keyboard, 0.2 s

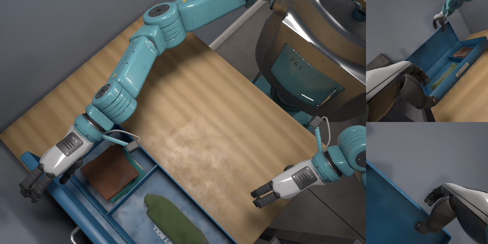R -270 646 57, -49 71 -51, -49 -71 -51, 57, tips 15 11 124, 21 82 125, 4 83 125. L 196 725 59, -29 95 -11, 79 31 53, 41, tips 15 -19 124, 21 -75 126, 4 -75 125. Base. Camera 1773, 1 96 29, 100 -1 0

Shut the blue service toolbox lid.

R> f5 x1 L> x1
